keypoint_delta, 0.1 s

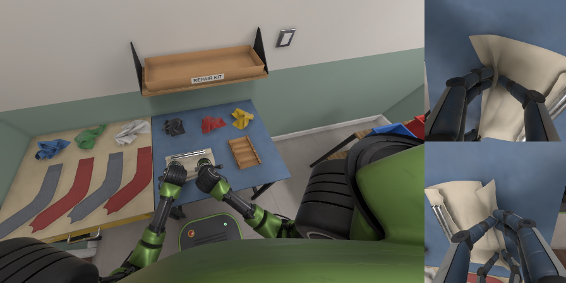R -39 778 286, -4 98 17, 20 17 -97, 0, tips 0 -6 146, 12 4 147, -12 5 147. L -173 807 262, 0 100 -1, -42 1 91, 8, tips 0 13 145, 12 -12 146, -12 -12 146. Base. Camera 1604, 0 85 53, 100 0 0

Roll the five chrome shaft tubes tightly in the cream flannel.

R500500500499499504501501496t500518490i500485492m500485492 L498501502503501494498501505t500497501i500504501m500504501 B500500500
